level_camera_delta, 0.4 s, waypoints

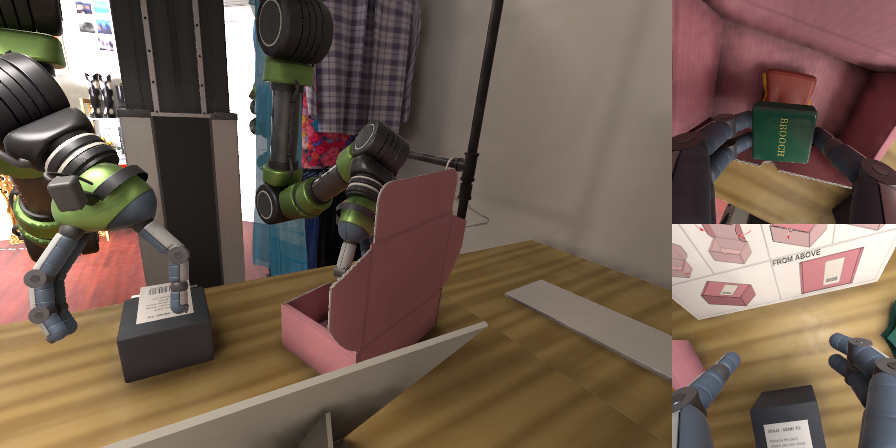R -214 204 296, 19 92 -33, -93 7 -35, 89, tips 0 -54 146, 12 53 147, -12 53 147. L 50 278 507, 3 100 -2, -52 0 -86, 53, tips 0 34 145, 12 -36 146, -12 -36 146. Base. Camera 1174, 1 32 95, 100 -4 0

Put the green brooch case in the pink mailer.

R500500500500500500501t500500500i500500500m500500500 L505544497499502499485t500492499i500508499m500509499 B500500500
